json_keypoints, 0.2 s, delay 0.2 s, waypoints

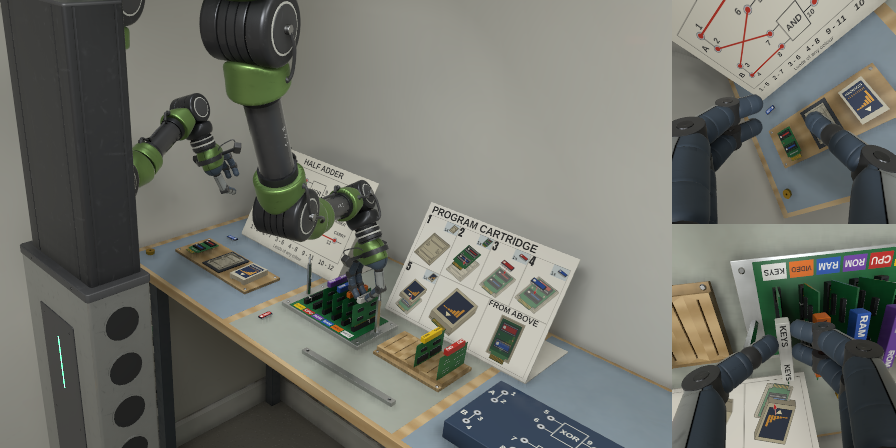R 516 -118 907, 0 9 -100, 2 100 9, 10, tips 0 -13 144, 12 14 147, -12 14 147. L 465 328 1074, 65 13 -75, -50 -67 -56, 37, tips 0 28 146, 12 -26 147, -12 -26 147. Base. Camera -629 -1091 1754, 66 63 -41, 70 -71 5
{"right": {"points": [515.3, -128.9, 1026.3, 515.5, -133.1, 905.4, 516.1, -103.4, 908.1], "thumb": [0.0, -13.2, 143.8], "index": [11.5, 13.6, 146.9], "middle": [-11.5, 13.7, 147.2]}, "left": {"points": [386.3, 311.7, 1163.1, 450.6, 308.8, 1057.9, 478.8, 346.6, 1089.4], "thumb": [0.0, 27.6, 145.6], "index": [11.5, -26.2, 146.6], "middle": [-11.5, -26.2, 146.6]}, "base": [0.0, 0.0, 0.000]}

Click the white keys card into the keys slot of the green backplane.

{"right": {"points": [514.9, -129.9, 1031.5, 515.2, -134.6, 910.6, 515.8, -103.9, 913.3], "thumb": [0.0, -12.9, 143.5], "index": [11.5, 13.6, 146.4], "middle": [-11.5, 13.6, 146.7]}, "left": {"points": [385.7, 311.7, 1163.0, 450.1, 309.0, 1057.9, 478.2, 346.6, 1089.3], "thumb": [0.0, 28.0, 145.1], "index": [11.5, -26.2, 146.2], "middle": [-11.5, -26.2, 146.2]}, "base": [0.1, 0.0, 0.000]}
